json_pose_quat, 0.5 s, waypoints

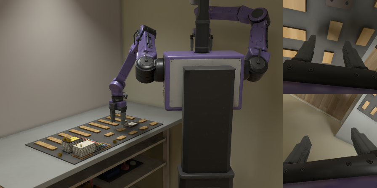R 484 -76 461, 0 0 -100, 0 100 0, 94. L 406 403 65, -1 1 -100, -62 -79 0, 64. Base. Camera -1448 280 678, 97 -1 -24, -1 -100 -1
{"right": {"position": [0.484, -0.076, 0.461], "rotation": [0.000, 0.001, 1.000, 0.000], "gripper": 0.094}, "left": {"position": [0.406, 0.403, 0.065], "rotation": [0.002, -0.945, 0.327, 0.006], "gripper": 0.064}, "base": [0.000, 0.000, 0.000]}

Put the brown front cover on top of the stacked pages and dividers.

{"left": {"position": [0.475, 0.344, 0.046], "rotation": [0.002, -0.946, 0.325, 0.002]}}
